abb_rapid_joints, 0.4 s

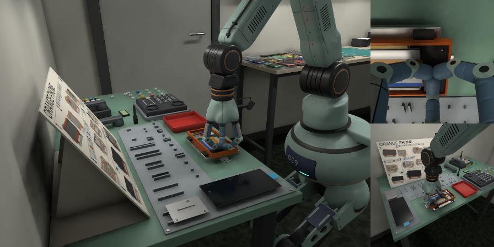R joints -9 8 116 -2 44 -50, 391 62 26, -1 1 -100, 50 87 0, 0, tips 0 -7 133, 7 5 133, -6 4 132. Torso joints 118. Base. Camera 739 673 394, -33 -86 -38, -92 38 -4
MoveAbsJ [-8.7,7.8,116.0,-2.0,44.4,-50.1], vmax, fine, tool0;
g_MoveTo 0.0;
Set_thumb [0.0,-7.2,132.7];
Set_index [7.5,4.5,132.7];
Set_middle [-6.2,4.5,132.4];
Set_torso [118.2];
Set_base [0.0,0.0,0.0];

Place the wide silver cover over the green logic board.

MoveAbsJ [-12.6,11.3,106.5,-3.5,50.6,-45.6], vmax, fine, tool0;
g_MoveTo 14.4;
Set_thumb [0.0,-15.2,132.7];
Set_index [13.5,7.5,132.7];
Set_middle [-13.2,7.5,132.4];
Set_base [0.0,-0.2,0.0];
